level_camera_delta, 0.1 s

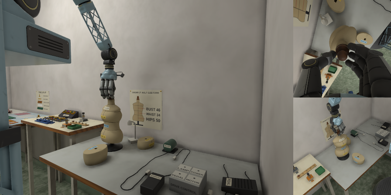R -251 51 1057, 0 100 0, -17 0 -99, 37, tips 0 -30 176, 30 24 177, 0 30 178, -30 22 176. Camera 415, 0 6 100, 100 0 0

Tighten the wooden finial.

R501501496499475500504t500498500i500503500m500503500r500503500
